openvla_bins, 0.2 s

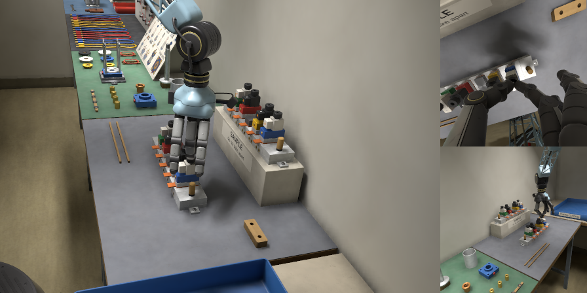R -72 8 1130, -9 89 44, -7 43 -90, 0, tips 0 -12 175, 30 95 176, 0 12 178, -30 94 176. Camera 681, 9 -88 -47

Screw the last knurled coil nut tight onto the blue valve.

128 128 129 124 162 147 0 128 128 128 128 128 128 128 128 128 128 128 128
